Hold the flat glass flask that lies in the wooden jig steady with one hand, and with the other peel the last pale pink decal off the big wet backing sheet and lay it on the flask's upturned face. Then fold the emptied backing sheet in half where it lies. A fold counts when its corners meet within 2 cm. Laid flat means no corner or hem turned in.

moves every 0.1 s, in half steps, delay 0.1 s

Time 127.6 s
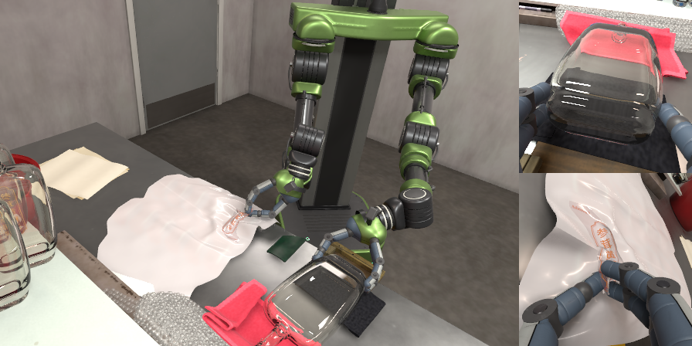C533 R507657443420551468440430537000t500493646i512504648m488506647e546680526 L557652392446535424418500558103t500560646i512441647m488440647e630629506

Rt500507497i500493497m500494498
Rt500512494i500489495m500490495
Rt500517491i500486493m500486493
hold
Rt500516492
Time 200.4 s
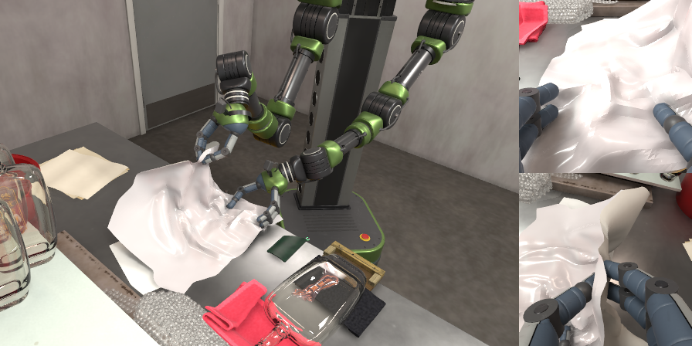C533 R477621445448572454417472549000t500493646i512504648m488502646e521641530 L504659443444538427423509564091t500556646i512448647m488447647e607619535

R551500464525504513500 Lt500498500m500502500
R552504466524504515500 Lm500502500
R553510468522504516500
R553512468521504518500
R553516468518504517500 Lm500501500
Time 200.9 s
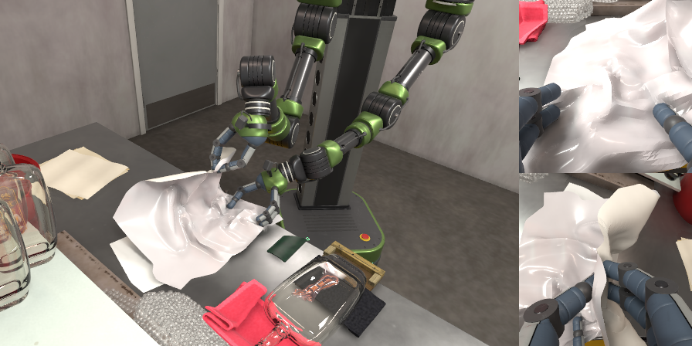C533 R487622438440574469422456545000t500493646i512504648m488502646e527636519 L504659443444539427423509564090t500556645i512450647m488448647e607619535

R551520469516504518500
R549522469514502517500 Lt500498500
R544520473513502515500
R532514481
hold
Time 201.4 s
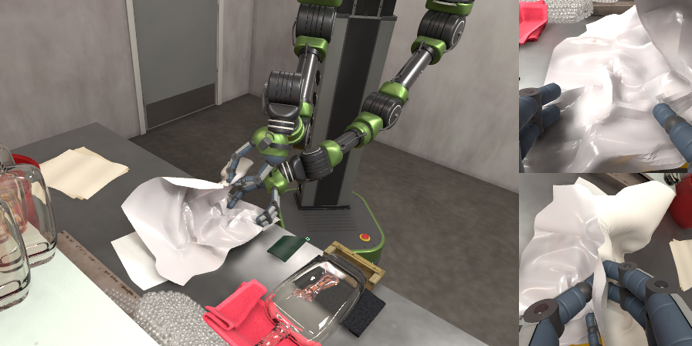C533 R496626432431569478429442541000t500493646i512504648m488503646e536634515 L504659443444539427423509564089t500556645i512450647m488448647e607619535

R506502498501500502500
hold
hold
R503498501
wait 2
R502500499
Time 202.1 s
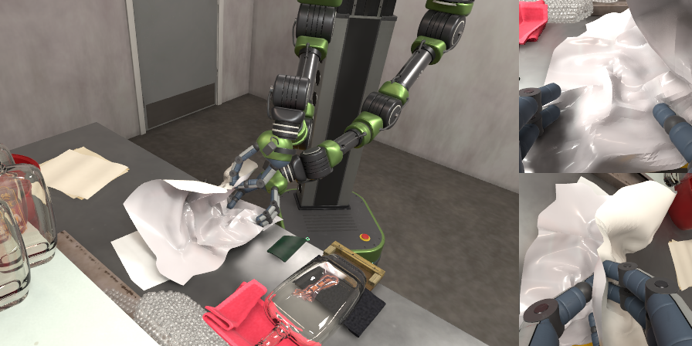C533 R498627431430568479430441540000t500493646i512504648m488503646e538634514 L504659443444539427423509564089t500555645i512450647m488448647e607619535

hold
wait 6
R513502494494500496500 L506510504492502501500
R525506486491498490500 L506512504487506506500
R536510480486496488500 L506512506482508510500
R539510479485496486500 L506512506480508511500
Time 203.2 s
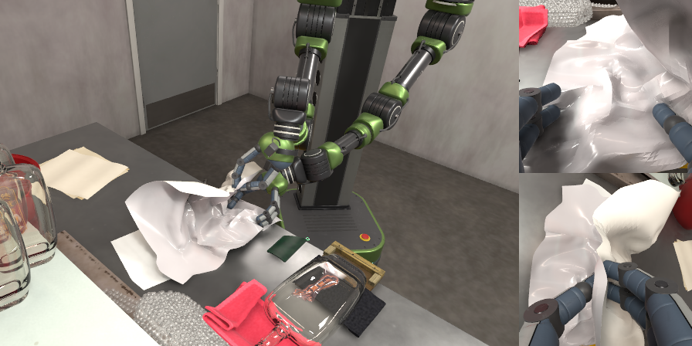C533 R500628429432570476428444542000t500493646i512504648m488503646e538634514 L504659443442534426424510564089t500555645i512450647m488448647e608620535

R539514479486496490500 Lm500501500
R537516477487496492500 Lt500499500i500501500
R534520481488496495500
R532520481490496495500 L504508505497502497500m500502500
R532522481491496497500
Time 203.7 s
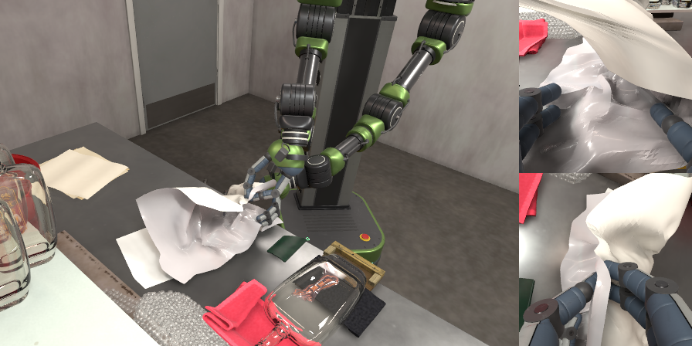C533 R507631425437571468424453544000t500493646i512504648m488503646e540636516 L505660443438526426425510565086t500553645i512450647m488449646e609621535

R530520482492496496500 Li500501500
R523516488 Lt500499500
R513506494496498499500 L502508506m500502500
Li500502500
hold
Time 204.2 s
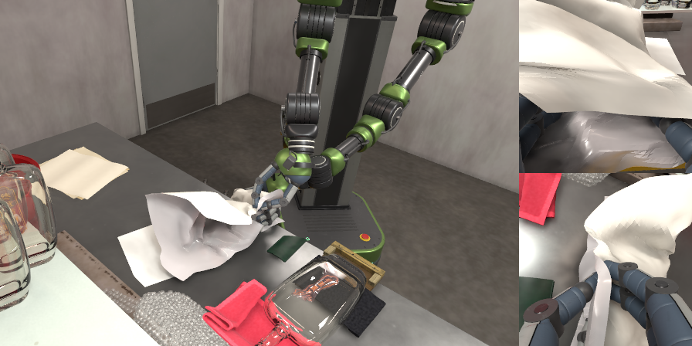C533 R511635422439571464422456544000t500493646i512504648m488503647e542638518 L505660443438525426425511566082t500550645i512451647m488450646e609621535

Lm500502500
Lt500501500i500502500
Lt500500501m500502500
Lm500502500
hold
Lt500500499
hold
L505504509t500501499
L510498518t500503500i500497500m500499500
L521494531497502499500t500505500i500494500m500496500
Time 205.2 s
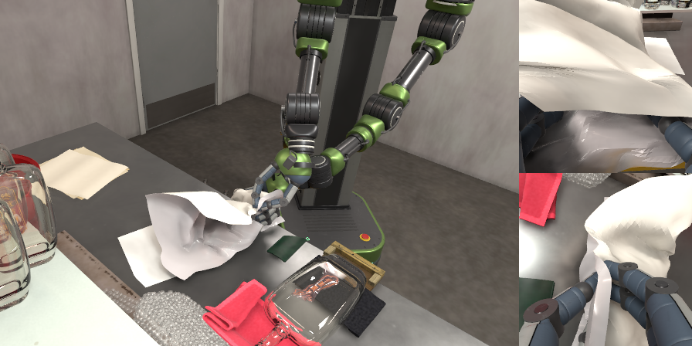C533 R511635421439571464422456545000t500493646i512504648m488503647e542638519 L505660443438525426425511566079t500549645i512453647m488451646e609621535

L534494548496502501500t500506500i500493500m500495500
L548496562493502504500t500507500
L556498568491502505500t500507500
L564502567489502506500
L577510561490502508500t500505500m500499500
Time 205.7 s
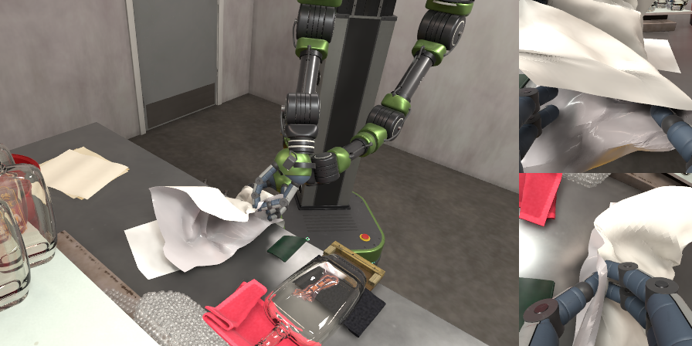C533 R511635422439571464422456545000t500493646i512504648m488503646e542638518 L511659451438523425425512566089t500553646i512447647m488447646e618635545

R502498499 L591520548492504507500
L607522530494504506500t500506499
R503504501 L616518508495506504500
R503516501501500502500 L622508487498508501500
R503528503503500503500 L622494467501512497500t500499500
